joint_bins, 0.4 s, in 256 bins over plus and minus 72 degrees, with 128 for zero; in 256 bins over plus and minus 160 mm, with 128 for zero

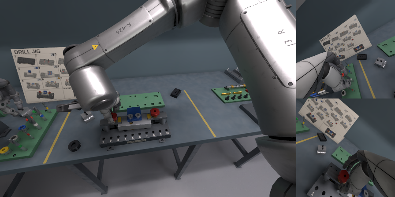R joints 122 28 -93 113 -100 75 -68, 453 86 114, 0 -1 -100, 100 2 0, 47, tips 13 19 134, 26 82 135, 7 83 135, -11 43 71. L joints 103 109 -85 127 -95 72 -125, 462 380 192, 0 0 -100, -97 -23 0, 6, tips 16 -34 134, 17 -67 135, 7 -47 80, -11 -43 71. Torso joints 619. Base. Head -9 41. Camera 137 -10 466, 74 -12 -66, -16 -99 0

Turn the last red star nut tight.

114 148 130 131 128 83 45 99 129 132 128 128 124 128 128 124 128 128 128 128 128 128 128 128 128 128 127 16 128 128 128 128 128 128 128 128 128 128 128 128 127 128 128 128 128 128
